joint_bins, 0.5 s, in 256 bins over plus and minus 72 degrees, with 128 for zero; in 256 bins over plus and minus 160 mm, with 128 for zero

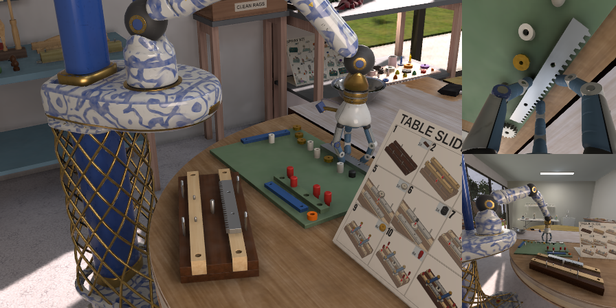R joints -10 61 3 79 -7 43 -37, 585 98 788, -4 -6 -100, 58 81 -7, 47, tips 0 -21 150, 31 21 147, -30 21 147. Torso joints 569. Base. Camera 937 -1207 1426, -43 80 -42, 89 45 -4

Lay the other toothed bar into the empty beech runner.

130 121 128 135 128 129 127 58 128 128 128 128 128 128 128 128 128 128 128 128 128
